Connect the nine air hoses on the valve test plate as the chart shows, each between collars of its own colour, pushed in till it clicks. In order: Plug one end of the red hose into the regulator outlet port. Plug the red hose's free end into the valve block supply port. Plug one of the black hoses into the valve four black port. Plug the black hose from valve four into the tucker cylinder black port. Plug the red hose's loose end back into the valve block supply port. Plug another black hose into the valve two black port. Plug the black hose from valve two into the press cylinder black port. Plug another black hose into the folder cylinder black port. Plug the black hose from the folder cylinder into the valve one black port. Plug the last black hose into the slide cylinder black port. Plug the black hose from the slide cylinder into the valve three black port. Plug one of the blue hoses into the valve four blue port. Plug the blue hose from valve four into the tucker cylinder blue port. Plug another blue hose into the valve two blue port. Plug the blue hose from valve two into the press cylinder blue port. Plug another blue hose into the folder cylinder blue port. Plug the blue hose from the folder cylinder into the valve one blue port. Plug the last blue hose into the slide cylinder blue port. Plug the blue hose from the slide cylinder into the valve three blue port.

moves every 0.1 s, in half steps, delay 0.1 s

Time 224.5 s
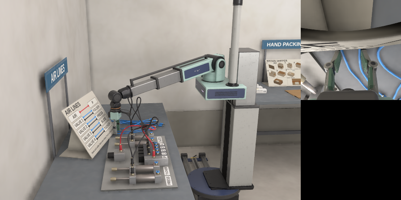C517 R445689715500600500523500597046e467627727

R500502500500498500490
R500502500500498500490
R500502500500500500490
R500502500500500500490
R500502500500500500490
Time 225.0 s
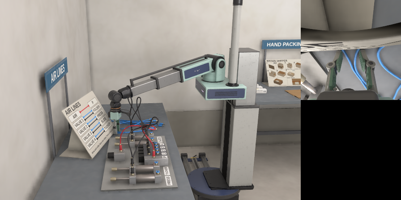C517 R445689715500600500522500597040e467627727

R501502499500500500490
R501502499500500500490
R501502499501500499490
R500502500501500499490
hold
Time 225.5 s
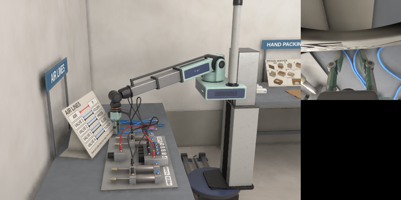C517 R445689715500600500523500597037e467627727

hold
hold
R494502497500496500500
R487502496500494500500
R479502494500490500500
R473502491500486500500
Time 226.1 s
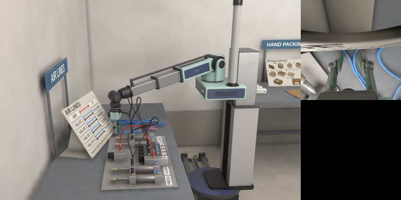C517 R444689714500600500521500598036e466628726

R469502490501482501500
R467502488501480501500
R464502488500480500500
R464502488500478500500
R464502488500478500500
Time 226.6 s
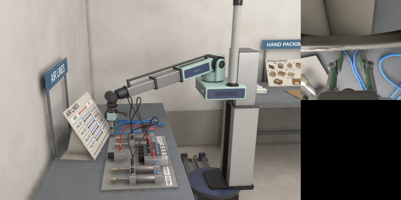C517 R438689712500600500509500600036e459628724

R467502488501478501500
R471502490500480500500
R476502491500484500500
R484502493500488500500
hold
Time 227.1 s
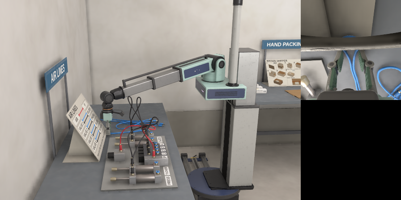C517 R432689710500600499495501600036e454628722

hold
hold
hold
R500502500500492500500
R501502501500484500500
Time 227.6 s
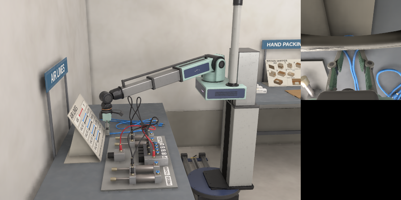C517 R432689710500600499492501600036e454628722

R504502501500478500500
R506502503503476500500
R506502503503474500500
R506502503501472499490
R507502504501472499500
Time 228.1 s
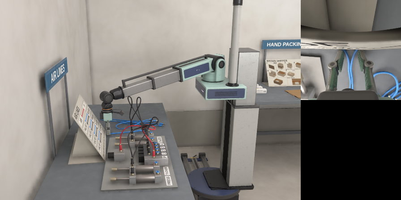C517 R433689711500600500475500597031e455628722

R506502503500474500490
R506502503500474500490
R506504503500476500490
R503504503501482499490
R501504499503488500490
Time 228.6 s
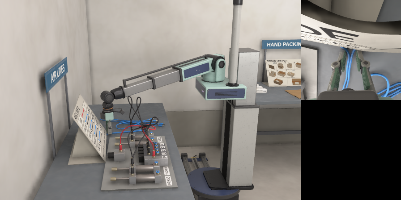C517 R434688712500600499462501593022e456627724

R501504499503494500490
R500504497500496500490
R500504497500498500490
R499504499500498500491
R499504499501498499492
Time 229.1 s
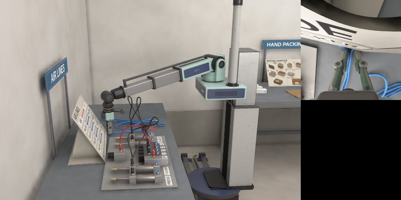C517 R434688712500600500460500592015e456627723

R499504499501498499493
R499504499501498499494
R499504499500498500494
R500500500500500500494
R499500501500500500495
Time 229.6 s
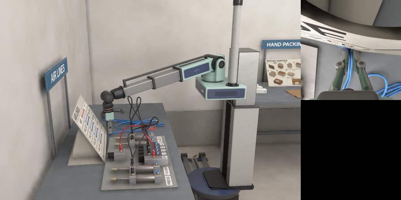C517 R434688711500600499460501591009e456627723

R499500501500500500495
hold
hold
R500502500501500501540
R500502500501500501540
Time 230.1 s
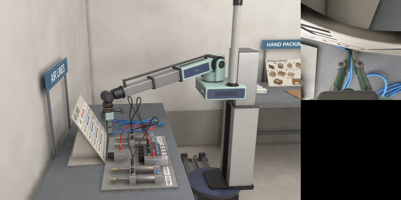C517 R434688712500600499460501592004e455627724

R500502500500500500540
R500502497500500500539
R500504497
hold
R501498501
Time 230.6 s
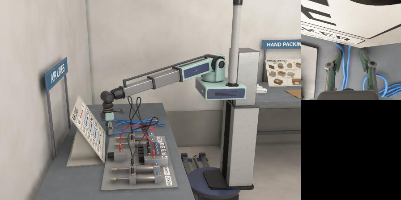C517 R434689711500600500460500592045e456627723

hold
R504494498
R507488498
R511480502500496500500
R519470512500488503500
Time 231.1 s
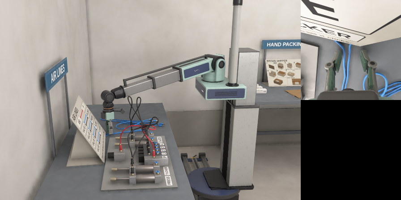C517 R435687711500600500460500591045e457626723

R522464521499478504500
R519466529496470510500
R511472532492464512540
R502482532489462514540
R495488531488460516540
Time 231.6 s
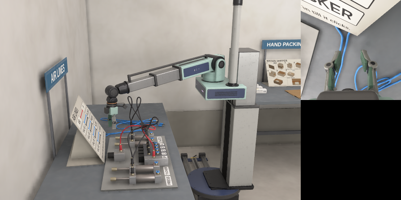C517 R438680717494600495441500581062e464620731

R491492530486460517534
R490496529485460516500
R490498529483462515500
R490498529483462515500
R488498527482462513500
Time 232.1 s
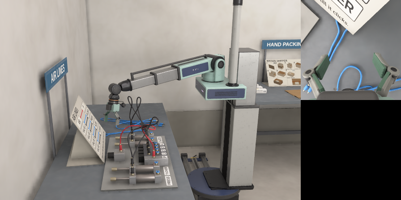C517 R436679723486597481420500560096e467620744

R488498524481462512500
R486500520481462512500
R486500517479462511500
R485502510478462509500
R482502505476464508500
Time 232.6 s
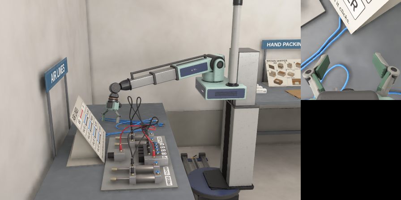C517 R433679728487591461405500533096e464623756

R480504495476464508500
R478504488475464506500
R478504479476464505500
R477506475475464504500
R476506470473464502500
